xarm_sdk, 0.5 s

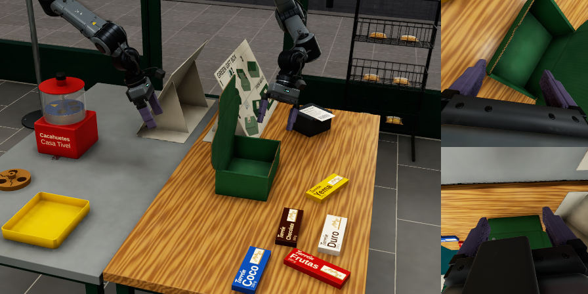R 397 1 177, -7 40 -92, -98 -18 -1, 94. L 285 372 161, 49 -11 -87, 40 -86 33, 94. Base. Camera 1928 640 948, -85 -23 -47, -27 96 2
right.set_servo_cartesian([397.1, 0.9, 176.7, -179.6, 23.7, -79.4])
right.set_gripper_position(850)
left.set_servo_cartesian([284.8, 371.9, 161.4, 159.3, -22.1, 32.8])
left.set_gripper_position(850)
base.move(0.0, 0.0, 0.0)

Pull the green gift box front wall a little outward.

left.set_servo_cartesian([291.9, 376.5, 151.1, 163.6, -26.3, 25.9])
left.set_gripper_position(488)
